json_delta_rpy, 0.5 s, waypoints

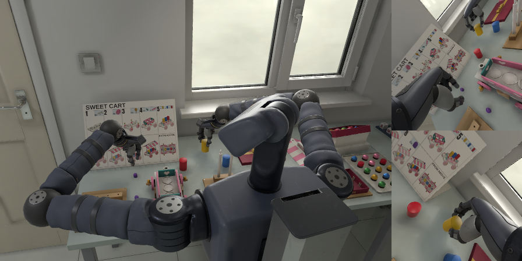R 648 -73 117, 0 0 -100, 98 21 0, 28, tips 15 24 124, 24 66 126, 6 68 125, -10 40 58, -21 40 53. L 541 260 162, 0 0 -100, -82 57 0, 11, tips 15 -28 124, 16 -66 125, 6 -43 74, -10 -41 66, -21 -39 60. Base. Camera -391 323 868, 81 -27 -53, -30 -95 2

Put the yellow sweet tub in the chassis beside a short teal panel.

{"right": {"position": {"x": -85.8, "y": 82.5, "z": 29.3}, "rotation": {"roll": 0.1, "pitch": 0.2, "yaw": 14.9}, "grip": 0.14, "thumb": {"thumb_x": 1.0, "thumb_y": 14.6, "thumb_z": -3.0}, "index": {"index_x": -1.1, "index_y": -7.2, "index_z": -1.6}, "middle": {"middle_x": -0.3, "middle_y": -7.5, "middle_z": -2.7}, "ring": {"ring_x": -1.0, "ring_y": 1.2, "ring_z": -1.4}, "little": {"little_x": -0.2, "little_y": 1.6, "little_z": -1.6}}, "left": {"position": {"x": -0.1, "y": -0.1, "z": 0.1}, "thumb": {"thumb_x": -0.2, "thumb_y": -0.1, "thumb_z": 0.0}, "index": {"index_x": 0.0, "index_y": 0.5, "index_z": -0.1}, "middle": {"middle_x": -0.1, "middle_y": -0.2, "middle_z": 0.1}, "little": {"little_x": 0.3, "little_y": 0.0, "little_z": 0.1}}, "base": {"forward": -0.2, "left": 0.0, "turn_left": 0.0}}
